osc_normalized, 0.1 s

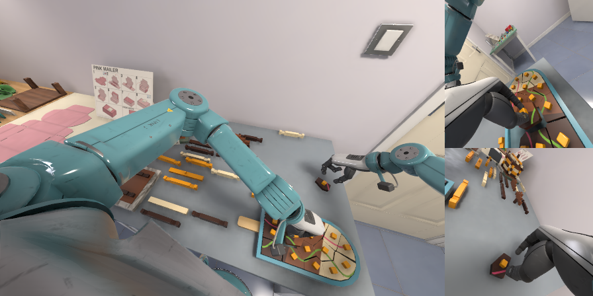R 632 -144 64, 0 0 -100, 40 92 0, 18, tips 16 24 125, 15 70 125, 7 44 74. L 352 -77 71, 0 -1 -100, -48 88 0, 2, tips 16 -35 125, 16 -60 126, 6 -44 69. Base. Head 32 46. Camera 140 43 552, 59 37 -72, 53 -85 0

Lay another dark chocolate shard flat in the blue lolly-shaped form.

[0.000, 0.000, 0.000, 0.000, 0.000, 0.000, 0.63, 0.000, 0.000, 0.000, 0.000, 0.000, 0.000, 0.000, 0.000, 0.000, 0.002, 0.010, -0.025, 0.012, 0.007, -0.041, 1.00, 0.000, 0.000, 0.000, 0.000, 0.000, 0.000, 0.000, 0.000, 0.000, 0.000, 0.000, 0.000, 0.000, 0.000]
